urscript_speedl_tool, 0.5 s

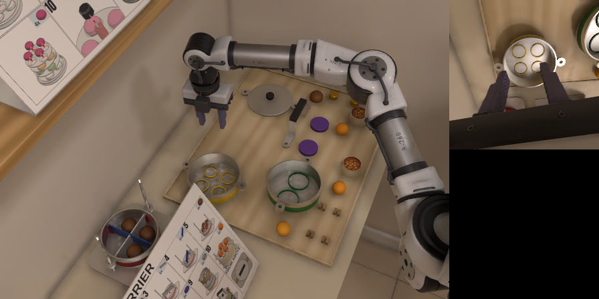R -77 891 815, 5 100 -1, 95 -5 -30, 44. Base. Camera 1954, -4 78 63, 100 5 0

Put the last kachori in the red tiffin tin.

speedl(in_tool([0.241, 0.145, 0.066, 0.01, -0.03, 0.57]), a=5)
rq_move(153)
set_base([0.000, 0.000, 0.000])
